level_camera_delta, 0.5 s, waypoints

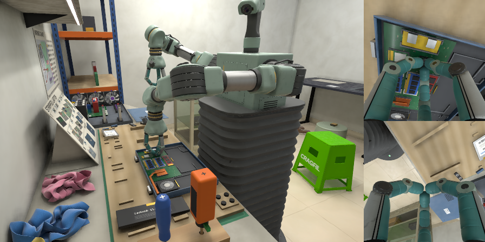R -125 191 1064, 0 100 0, -81 0 59, 5, tips 0 -10 133, 9 5 133, -9 6 133. L -109 427 812, -1 100 0, 38 1 92, 5, tips 0 9 146, 10 -5 146, -10 -5 146. Base. Camera 467, 0 33 94, 100 0 0

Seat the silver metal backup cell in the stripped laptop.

R500500500500500500501t500500500i500500500m500499500 L500500501500500500505t500504501i502498500m498498500 B500500500
